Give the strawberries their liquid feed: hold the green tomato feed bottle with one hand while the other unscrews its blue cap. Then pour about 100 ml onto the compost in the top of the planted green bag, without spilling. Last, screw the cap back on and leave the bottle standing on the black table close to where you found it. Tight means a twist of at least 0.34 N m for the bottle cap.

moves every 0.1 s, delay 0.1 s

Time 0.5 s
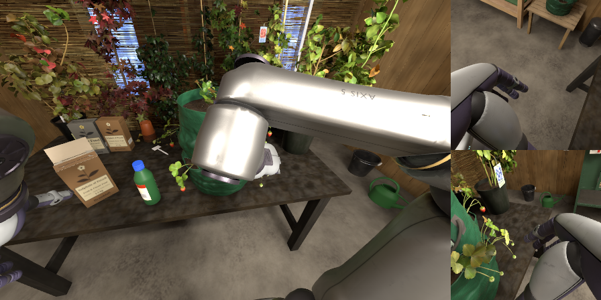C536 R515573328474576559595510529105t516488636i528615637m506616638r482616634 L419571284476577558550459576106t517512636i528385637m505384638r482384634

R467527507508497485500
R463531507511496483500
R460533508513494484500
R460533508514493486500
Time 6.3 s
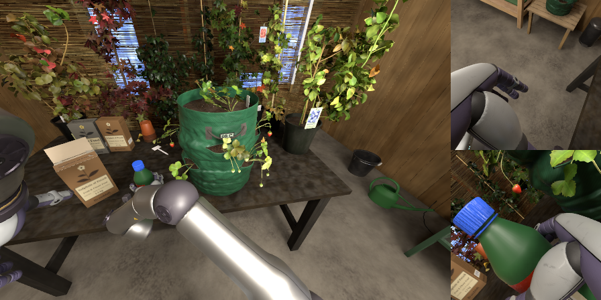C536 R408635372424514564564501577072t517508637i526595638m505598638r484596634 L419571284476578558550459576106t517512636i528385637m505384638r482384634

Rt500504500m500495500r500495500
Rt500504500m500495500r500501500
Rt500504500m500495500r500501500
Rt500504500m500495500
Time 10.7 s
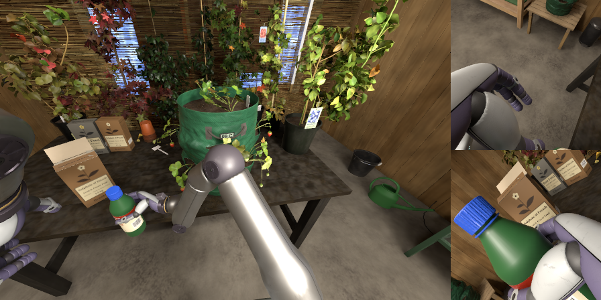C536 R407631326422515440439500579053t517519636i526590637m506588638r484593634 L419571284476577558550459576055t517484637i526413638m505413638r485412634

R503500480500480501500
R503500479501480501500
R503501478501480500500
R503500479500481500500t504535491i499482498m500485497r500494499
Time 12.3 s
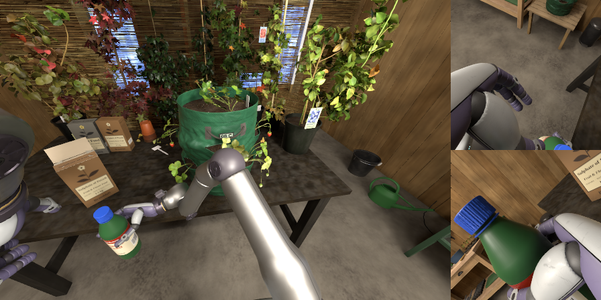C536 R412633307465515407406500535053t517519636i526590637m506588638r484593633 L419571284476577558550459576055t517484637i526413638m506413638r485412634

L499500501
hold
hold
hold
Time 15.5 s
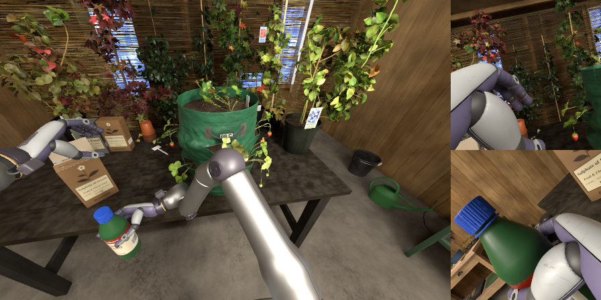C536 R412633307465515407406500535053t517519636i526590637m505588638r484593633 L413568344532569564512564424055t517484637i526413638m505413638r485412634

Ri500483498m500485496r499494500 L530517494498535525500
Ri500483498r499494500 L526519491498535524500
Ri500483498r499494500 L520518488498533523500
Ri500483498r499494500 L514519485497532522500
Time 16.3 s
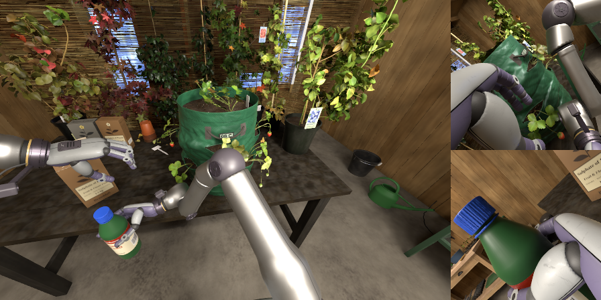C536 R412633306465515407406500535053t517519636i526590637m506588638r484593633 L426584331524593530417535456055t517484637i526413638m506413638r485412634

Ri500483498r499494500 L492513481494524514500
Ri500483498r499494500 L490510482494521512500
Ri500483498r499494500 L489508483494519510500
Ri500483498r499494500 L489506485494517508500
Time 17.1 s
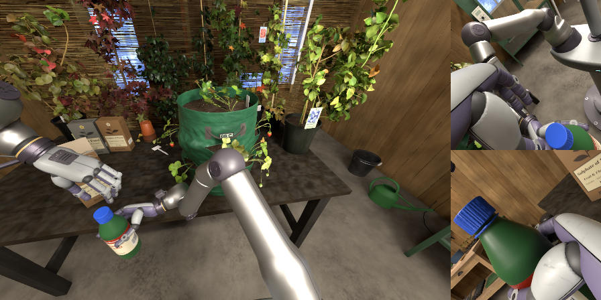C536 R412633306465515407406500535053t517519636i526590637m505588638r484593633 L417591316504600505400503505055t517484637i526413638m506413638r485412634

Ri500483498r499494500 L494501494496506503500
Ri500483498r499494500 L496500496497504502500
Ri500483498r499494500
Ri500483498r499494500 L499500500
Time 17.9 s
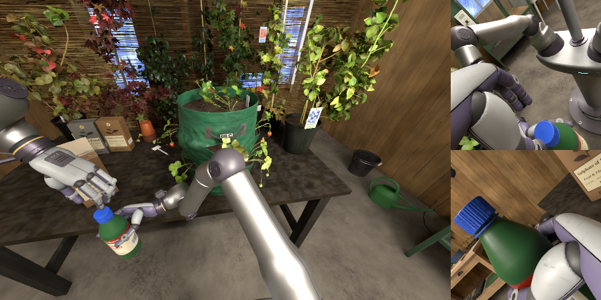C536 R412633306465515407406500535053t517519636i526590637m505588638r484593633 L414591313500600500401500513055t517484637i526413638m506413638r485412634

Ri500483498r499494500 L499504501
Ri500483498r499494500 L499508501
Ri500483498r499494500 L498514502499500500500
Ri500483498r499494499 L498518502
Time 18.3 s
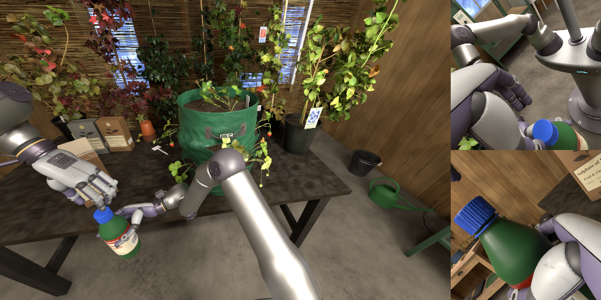C536 R412633306465515407406500535053t517519636i526590637m506588638r484593634 L414595313500600500401500514055t517484637i526413638m506413638r485412634

Ri500483498r499494499 L498520502
Ri500483498r499494499 L499518501
Ri500483498r499494500 L499516501499500500500
Ri500483498r499494500 L499513501
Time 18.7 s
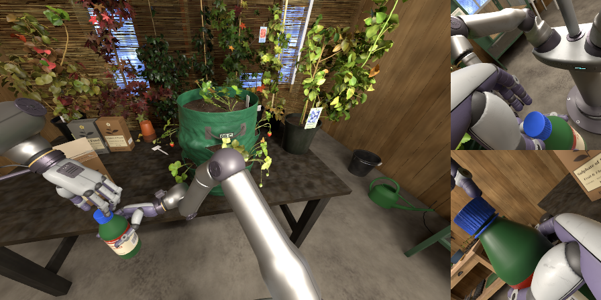C536 R412633306465515407406500535053t517519636i526590637m505588638r484593633 L413603314500600498401500514055t517484637i526413638m506413638r485412634

Ri500483498r499494500 L500510500
Ri500483498r499494500 L500506500
Ri500483498r499494500
Ri500483498r499494499
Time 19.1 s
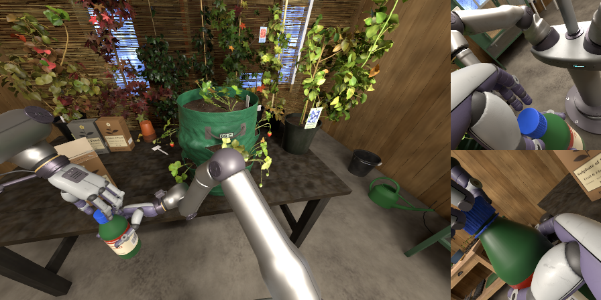C536 R412633306465515407406500535053t517519636i526590637m506588638r484593634 L413605314500600498401500514055t517484637i526413638m506413638r485412634

Ri500483498r499494499
Ri500483498r499494499
Ri500483498r499494500 Lt500496500i500503500m500504500r500504500
Ri500483498r499494500 Lt500495500i500505500m500505500r500505500
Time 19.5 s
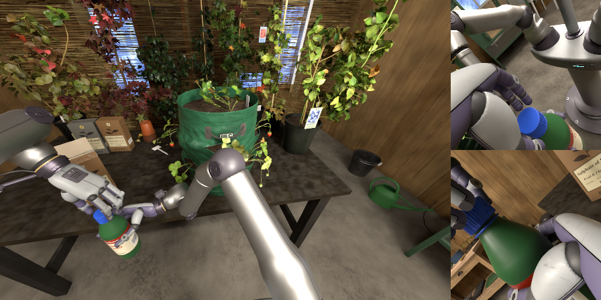C536 R412633306465515407406500535053t517519636i526590637m505588638r484593633 L413605314500600498401500514054t517484637i526413638m505413638r485413634

Ri500483498r499494500 Lt500495500i500505500m500505500r500505500
Ri500483498r499494500 Lt500495500i500505500m500505500r500505500
Ri500483498r499494499 Lt500496500i500505500m500505500r500505500
Rt503535491i500483498r499494499 Lt500496500i500505500m500505500r500505500
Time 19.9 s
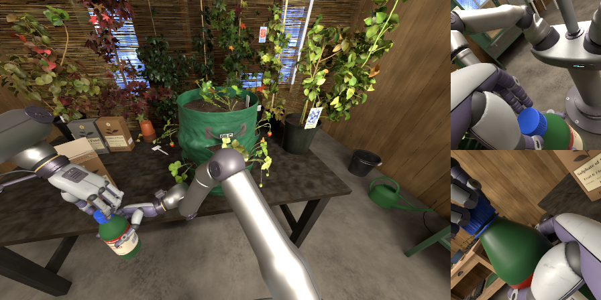C536 R412633306465515407406500535053t517519636i526590637m505588638r484593634 L413605314500600498401500514042t517478637i525419638m506419638r485419634

Ri500483498r499494499 Lt500496500i500505500m500505500r500505500
Ri500483498r499494500 Lt500496500i499505500m500505500r500505500
Ri500483498r499494500 Lt500495500i500500499m500500499r500505500
Ri500483498r499494500 Lt500492498i500505499m500503499r500505500
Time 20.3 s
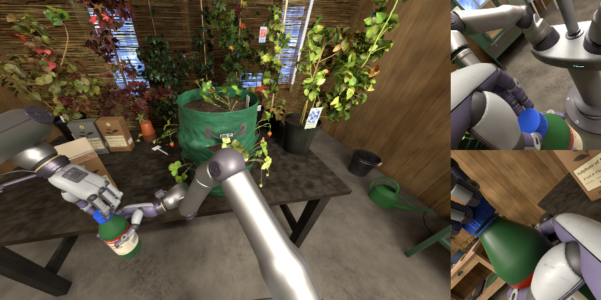C536 R412633307465515407406501535053t517519636i526590637m505588638r484593633 L413605314500600498401500514035t517475637i525424638m505424638r486425634

Ri500483498r499494500 Lt501479494i499513497m500507498
Ri500483499r499494499 Lt503467488i498521494m500512496
Ri500483499r499494499 Lt503465487i498522493m500513495
Ri500483499r499494499 Lt503465487i498523493m500514495r500502500
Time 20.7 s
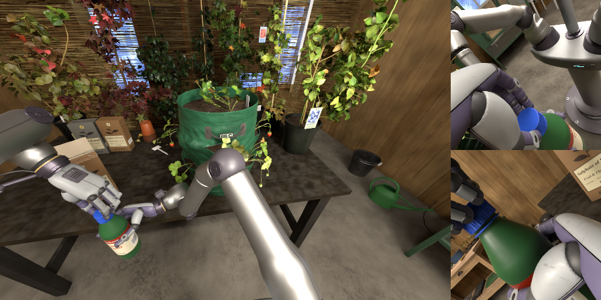C536 R412633306465515407406500535053t517519636i526590638m505588638r484593633 L413605314500600498401500514031t517471636i525424638m505424638r486429634

Rt503535492i500482498r499494500
Ri500482498r499494500 Lm500514495
Ri500482498r499494500
Ri500483498r499494499 L500501501500498500500
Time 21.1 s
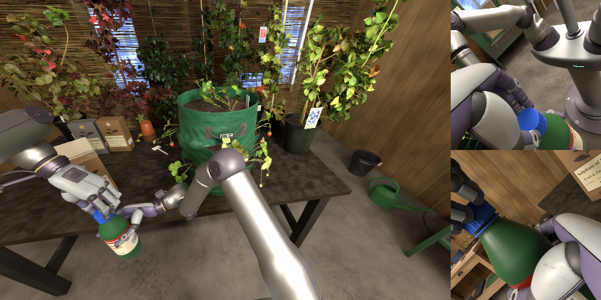C536 R412633307465515407406500535053t517519636i526590638m506588638r484593633 L413605314500600498401500514030t517471636i525424638m505424638r487431634

R499498502501502501500i500483498r499494499 L500500501500493500500
R499497502501505501500i500483498r499494499 L499500500500488500500
R500497501501507500500i500483498r499494500 L500500500500484500500
R500498499501508500500i500483498r499494500 L500500500500481500500t508466487
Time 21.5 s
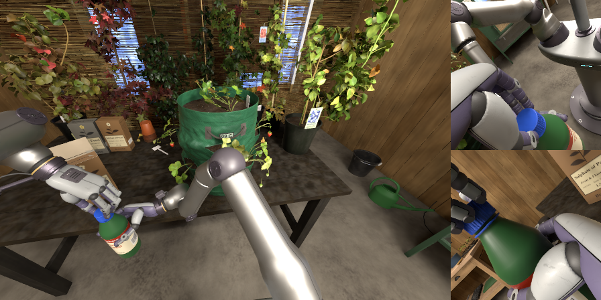C536 R411632307460515410409500541053t517519636i526590638m505588638r484593633 L413605314501600498400501498030t510471636i525425638m506423638r487431634

R500499499501509500500i500483498r499494500 L500500500500477501500t512466487m500516494
R500499499501511500500i500483499r499494499 L499500500500472501500
R500498500501514500500t503531492i500483498r499494499 L498500500500466501500t517466488m500518494
R500498500501516500500t502528493i500482498r499493499 L498500500500461501500
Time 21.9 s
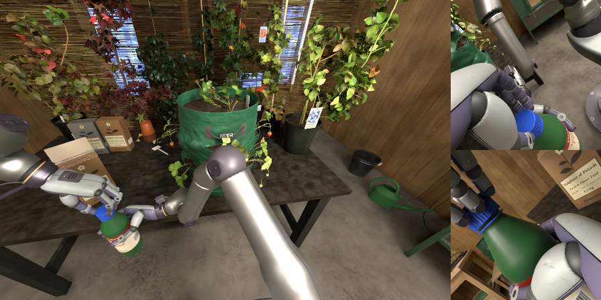C536 R411632307449515415414500552046t518524635i526589637m506584637r485591633 L414605313501600498406500467029t509470636i524427638m505421639r487430634

R501498500501517500500t501527494i500482498r499493500 L498500500501458502500t516466487i499517494m500520493r501507497
R501498500502517501500t498526494i500482499r499494500 L497500501501458502500t505470488i499513496m500523492r501513495
R501497499503517502500t496526494i500481499r499495500 L497500500500458502500t496483492i499510496m500514496r501507498
R501498500503517502500i500481499r499496500 L497500500500459502500
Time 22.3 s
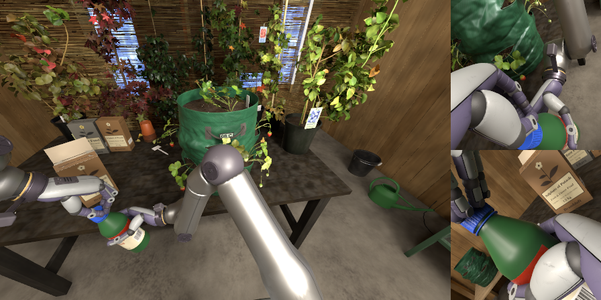C536 R409632308431515429428503570044t520526635i526591637m505581636r485585633 L414605313502600498441499419000t525448630i523438635m505437634r487437631

R501498500502515502500i500478498r499496500 L498499500500463501500t497485493i499515495m500504500r500499501
R501498501502514502500i500478497r499496500 L499499500501466501500t498484492m500505499r500501500
R501499501501513501500t504526493i500479497m500492498r499496499 L499500500500468501500t498483492i499516494m500506499
R501499501500513501500i500480498r499496499 L500499499500470501500t499482491i499518493m500507498
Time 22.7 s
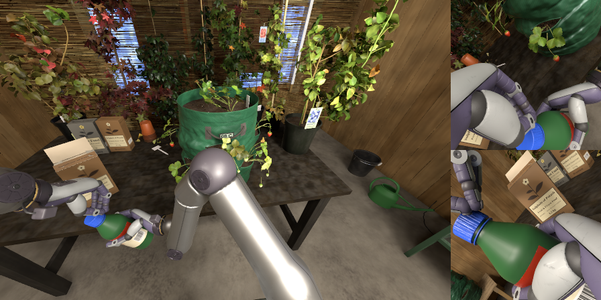C536 R409632309418516445445500583043t513525635i526589637m505581636r485584633 L413605313502600498491498400000t522447631i523438636m506439635r487437632

R500499502500512501500t507527493i500482498r499496499 L500499500500471501500t499482491r500501500
R501499502500508501500t508527494i500483498r499496500 L500500499501481501500t499481490i498519492m500507497
Ri500483498r499497500 Li498520492m500507497
Rt509528494i500483498m500493499r499497500 Lm500507497
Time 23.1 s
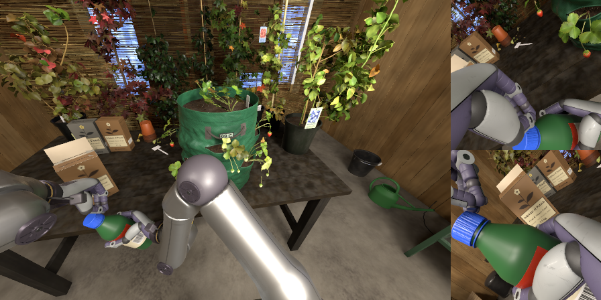C536 R409632309411517457456499590043t513525635i526588637m505580636r485584633 L414605314502600499523499403000t521446631i523438637m506441635r487437632

Ri500483498r498496500 L499500499m500507497
Rt510528493i500483498r498496500 Lt499488494i499515494m500505498
R500499500500500500500i500483498r498496500 L500500500500500500500t498495497i499511496m500503499r500499501
Ri500483498r498497500 Lt497503500i499506498m500501500r500498501
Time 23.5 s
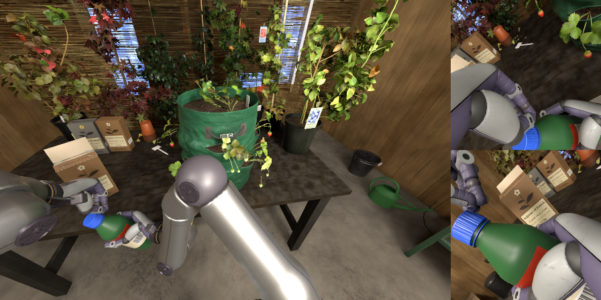C536 R409633309411517457456498590043t514525635i526588637m505580636r485583633 L414605314502600500523499403000t521447632i523438638m506441636r487437632

Rt508528494i500483498r498498500 Lt496510502i500501500m500498501r500497501
Rt507527494i500482498r498500500 Lt496510503i500499501m500498501
Ri500482498r498499500 Lr500498501
Ri500482498r498499499 Lt499500501i500501500m500501500
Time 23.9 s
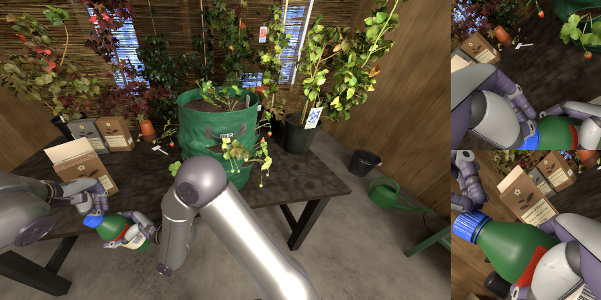C536 R408633309411517457456498590043t516525635i526588637m506580636r485583633 L414605314502600500523499403002t517457634i523438638m505439637r487435633

Ri500482498m500494498r498498499 Lt501484495i499510496m500506498r500501500
Ri500482498r498498499 Lt504471487i499518492m500510495r500503499
Ri500482498r498497500 Lt504472486i499517492m500510495r500504499
Ri500482498r498497500 Lt503483491i499512494m500507496r500502500
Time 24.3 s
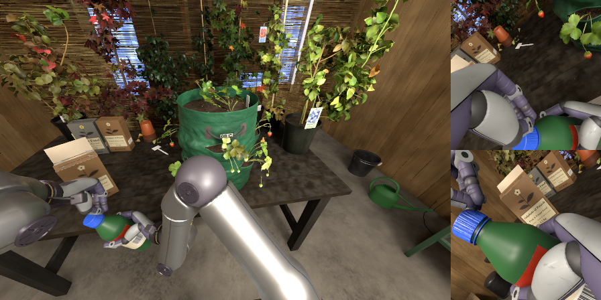C536 R408633309411517457456498590043t516525635i526588637m506580636r485583633 L414605314502600500523499403000t516448632i523442637m505441636r487437632

Ri501482498r498497500 Lt502492496i499508497m500504498r500500501
Rt508528493i501482498r498498500 L500500499t502497498i500505498m500502499r500499500
Ri501482498r498498500 L500496499t501507501i500496501m500494501r499494501
Rt508528494i501482498r498498500 L499491499t500526504i502480503m500484502r499484501
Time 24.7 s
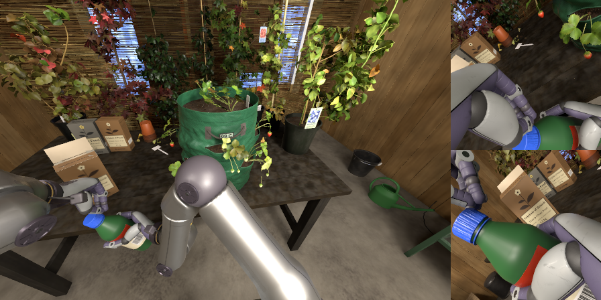C536 R408632309411517457456498590042t517525635i526588637m506580636r485583633 L414604314502600500523499403000t516451632i523440637m506439637r487436633

Rt507527494i501482498r498498500 L499483499500502500500t499536504i502474502m500479501r498481501
Ri501482498r497499500 L500479500500507500500t499531503m500483500
R500499500499498501500i501482498r497499499 L500482499500517500500t500516500i501487499m500486499r499489500
R499499499498496502500t504527494i501482499r497499499 L500490499499526500500
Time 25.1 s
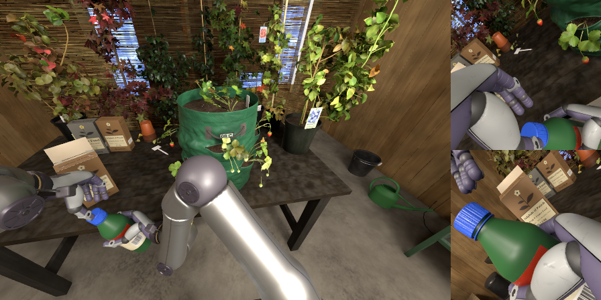C536 R409632309411516457456498590043t519525635i526588637m506580636r485583633 L414597314502600500516500401050t516484636i525416639m505419638r485418634

R499499499497495504500i501482498r497498499 L500495499499532500500t501500500i500498499
R498498499497494505500i501482498r498497500 L500498499500535500500
R498498499496492506500i501482498r498497500 L500499498501539500500
R497497498495491507500i501482498r498497500 L500499498500542500500
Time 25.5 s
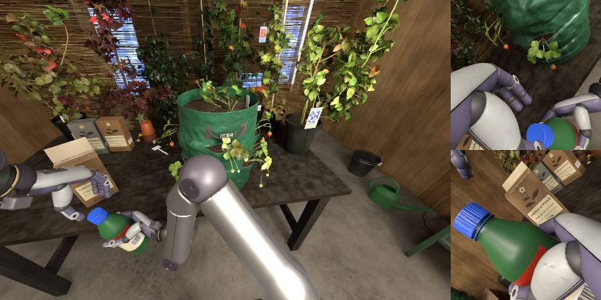C536 R408631308414508449449499586043t518525635i526588637m506580636r485583633 L414595313501600499469499405057t516485636i526412638m505413637r485413634

R497498498495490508500t504527494i501482499r497498500 L500500499500543500500t500499501i500501500
R497497498495490508500i501482499r497498500 L500500498500543500500
R497498499495490508500i501482498r497498500 L500501498500544500500
R497497498495490508500t504527494i501481498r497498500 L499501497499543500500
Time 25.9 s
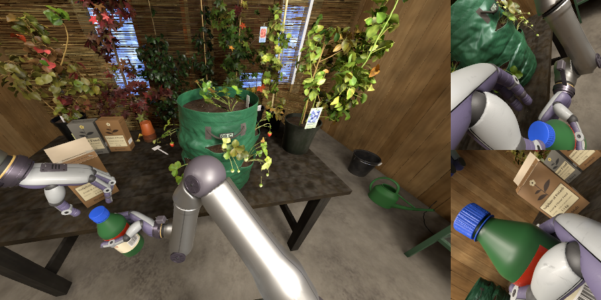C536 R407630307423493437437499578043t518525635i526589637m506580636r485583633 L414595312500600500418500442055t516485637i526413638m506413637r485413634

R497498498495490508500i501481498r497497499 L499501498499542500500
R497497498496491507500i501482498r497497499 L500501498499540500500
R497498499497494505500i501482498r497497500 L500501498499532500500
R498499499498496503500i501482498r497497500 L499501498499522501500
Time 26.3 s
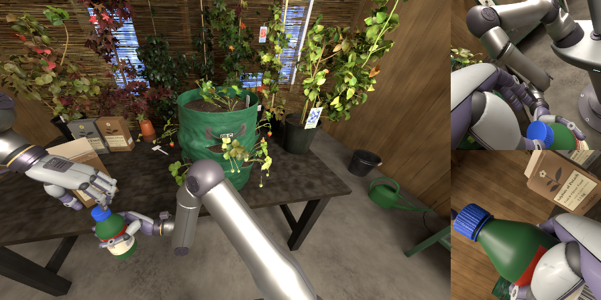C536 R406629306434480427426496568043t518525635i526588637m505580636r485583632 L414594312501600501400500503055t516484637i526413638m505413637r485413634

R499499499499498502500t504527494i501482498r497497500 L499501499499512501500
Ri501482498r497498500 L500500500
Ri501483498r497498500
Ri501483498m500495499r497498500 L500500499
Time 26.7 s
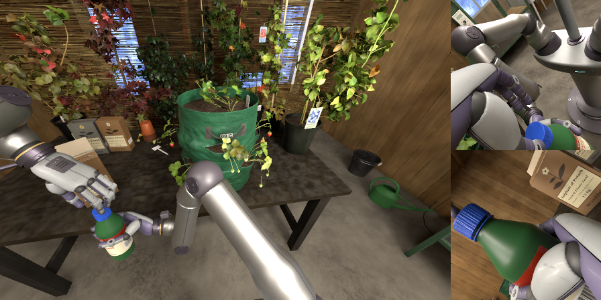C536 R406628305436477426425496566043t518525635i526588637m506580636r485583633 L414594312500600500401500514055t516484637i526413638m506413637r485413634

Ri501483498r497498499
Ri501483499r497497499
Ri501482499m500494499r497496499 L500502503499500501500
Ri501482498r497497500 L500504506497500502500
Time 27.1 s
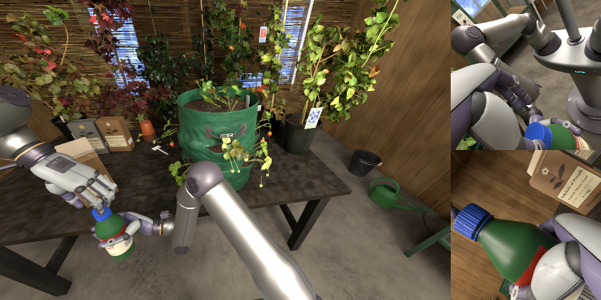C536 R406629305436477426425496566043t518525635i526589637m506581637r485583632 L414595311500600500401500514055t516484637i526413638m505413637r485413634

Ri501481498r497497500 L500509509496500503500
Ri501481498m500494498r497497500 L499514509495500504500
Ri501482498r497497500 L499516507497500503500
Ri501482498r497497500 L499516503
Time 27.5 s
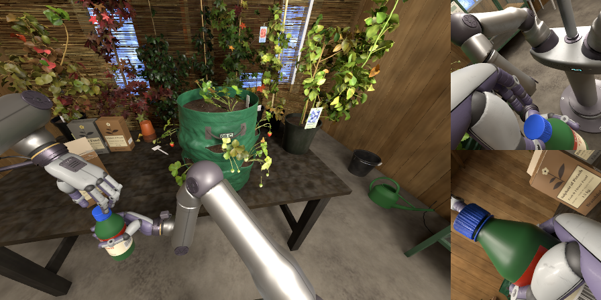C536 R406629305436477426425496566043t518525635i526588637m506580637r485583633 L413599315495600494401496514055t516484637i526413638m505413637r485413634

Rt503527494i501482498r497497500 L499513500
Ri501482498r497497499 L500509499500500500500
Ri501482498r497497499 L500505499
Ri501483498r497497499
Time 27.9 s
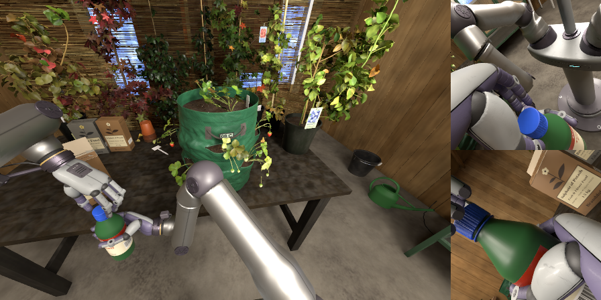C536 R406629305436477426425496566043t517525635i526588637m506580637r485583632 L413604315494600493401495514055t516484637i526413638m505413637r485413634

Ri501483498r497497500
Ri501483498r497497500
Rt505526494i502483499r497497500
Ri502483499r497497500
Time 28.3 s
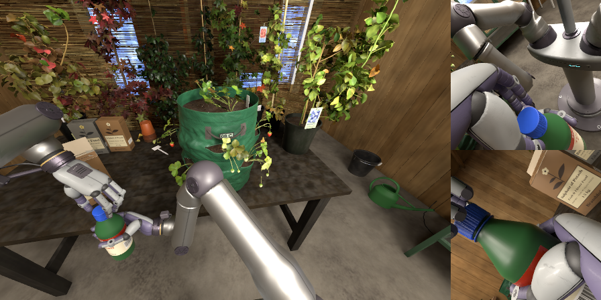C536 R406629305436477426425496566043t517525635i526588637m505581637r485583633 L413604315494600493401495514055t516484637i526413638m505413637r485413634

Ri502483498r497497500
Rt504526494i502482498r497497500 L501499499
Ri502482498r497497499
Ri502483498r497497499
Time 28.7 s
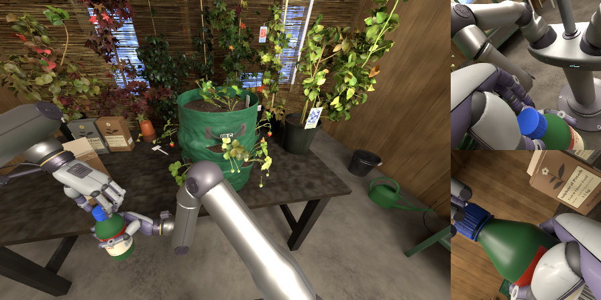C536 R406629305436477426425496566043t517525635i526588637m506580636r485583633 L413604315494600493401495514055t516484637i526413638m506413637r485413634

Ri502483498r497497500
Ri502483498r497497500
Ri502483499r497497500 Lt500496500i500504500m500503501r500504500
Ri502483499r497497500 Lt500495500i499505500m500504501r500505500
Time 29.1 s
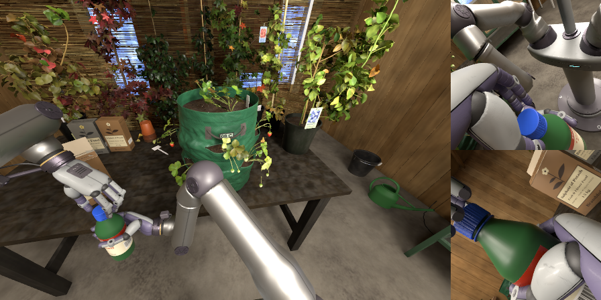C536 R406629305436477426425496566043t517525635i526588637m505580636r485583633 L413604315494600493401495514054t516484637i526414638m506413638r485413634

Ri502483499r497497500 Lt500495500i499505500m500505500r500505500
Ri502482498r497497500 Lt500495500i499506500m500506500r500505500
Ri502482498r497497499 Lt500496500i499506500m500506500r500506500
Ri502482498r497497499 Lt500496500i499506500m500505500r500506500
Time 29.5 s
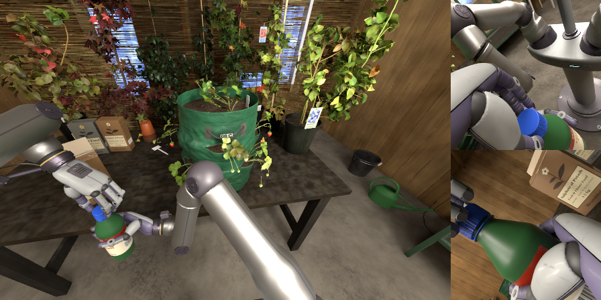C536 R406629305436477426425496566043t517525635i526588637m506580636r485583633 L413604315494600493401495514040t517478637i525421638m505420638r486420634

Rt503526494i502483498r497497499 Lt500495500i499506500m500506500r500506500
Ri502483498r497497500 Lt500495500i499506500m500506500r501506500
Ri502483499r497497500 Lt500500499i500501500m500505500r501506500
Ri502483499r497497500 Lt501489498i499507498m500503499r500505500
